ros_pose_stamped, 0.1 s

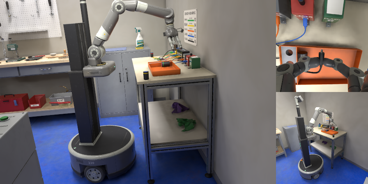R 672 113 1015, 12 -6 -99, 22 -97 9, 6, tips 0 -17 158, 30 126 155, 0 12 160, -30 126 155. Base. Camera 694 -1805 1274, -17 94 -30, 99 15 -8
pose: {position: {x: 0.6719, y: 0.1132, z: 1.0147}, orientation: {x: 0.991, y: 0.115, z: 0.055, w: 0.038}}
gripper: {position: 0.0060}
thumb: {thumb_x: 0.0000, thumb_y: -0.0170, thumb_z: 0.1578}
index: {index_x: 0.0303, index_y: 0.1260, index_z: 0.1552}
middle: {middle_x: 0.0000, middle_y: 0.0122, middle_z: 0.1601}
ring: {ring_x: -0.0303, ring_y: 0.1262, ring_z: 0.1555}
base: {forward: 0.0000, left: 0.0000, turn_left: 0.000}

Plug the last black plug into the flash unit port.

pose: {position: {x: 0.7024, y: 0.0984, z: 0.9925}, orientation: {x: 0.992, y: 0.109, z: 0.054, w: 0.012}}
gripper: {position: 0.0000}
thumb: {thumb_x: 0.0000, thumb_y: 0.0008, thumb_z: 0.1465}
index: {index_x: 0.0303, index_y: 0.1257, index_z: 0.1560}
middle: {middle_x: 0.0000, middle_y: -0.0165, middle_z: 0.1397}
